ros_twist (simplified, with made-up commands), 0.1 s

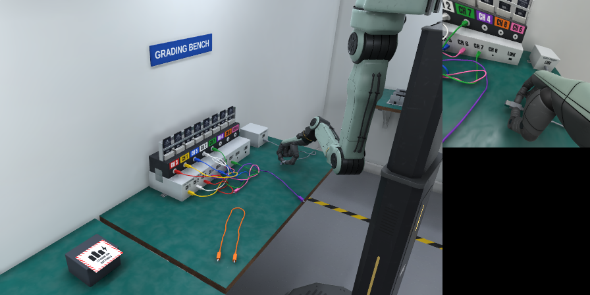R 450 -210 29, 3 28 -96, 96 -29 -6, 2, tips 23 39 128, 25 67 131, 8 53 76, -13 51 68. Base. Camera -300 1133 860, 58 -68 -45, -75 -66 2

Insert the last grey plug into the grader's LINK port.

twist: {linear: {x: 0.106, y: 0.022, z: 0.026}, angular: {x: 0.18, y: 0.32, z: -0.83}}
gripper: {position: 0.000}
thumb: {thumb_x: 0.001, thumb_y: 0.014, thumb_z: -0.004}
index: {index_x: 0.001, index_y: -0.010, index_z: -0.005}
middle: {middle_x: 0.000, middle_y: 0.000, middle_z: 0.000}
ring: {ring_x: 0.000, ring_y: 0.000, ring_z: 0.000}
cmd_vel: {linear: {x: 0.000, y: 0.000}, angular: {z: 0.00}}
